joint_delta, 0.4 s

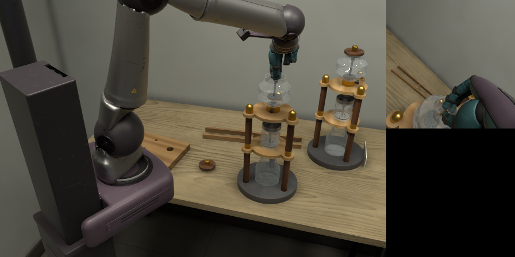R joints 67 18 48 98 33 50 -79, 522 -99 394, 12 6 -99, 78 61 13, 4, tips 15 36 124, 23 54 125, 7 54 126, -10 43 57, -21 42 52. Torso joints 672. Base. Camera -327 -701 848, 56 64 -52, 74 -68 -3

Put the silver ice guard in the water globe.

R500499501502501498500496t500507498i499497499m499496498r500500500l501500500
